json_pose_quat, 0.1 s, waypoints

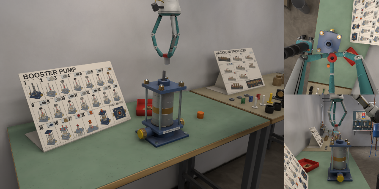R 509 176 331, 0 0 -100, 93 -38 0, 28, tips 0 -18 199, 18 11 200, -18 11 199. Camera -149 811 458, 75 -58 -31, -61 -79 1
{"arm": {"position": [0.509, 0.176, 0.331], "rotation": [0.000, 0.830, 0.558, 0.001], "gripper": 0.028, "thumb": [0.000, -0.018, 0.199], "index": [0.018, 0.011, 0.200], "middle": [-0.018, 0.011, 0.199]}}

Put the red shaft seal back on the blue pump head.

{"arm": {"position": [0.488, 0.209, 0.324], "rotation": [-0.002, 0.832, 0.555, -0.003], "gripper": 0.014, "thumb": [0.000, -0.007, 0.196], "index": [0.002, 0.001, 0.194], "middle": [-0.003, 0.003, 0.194]}}
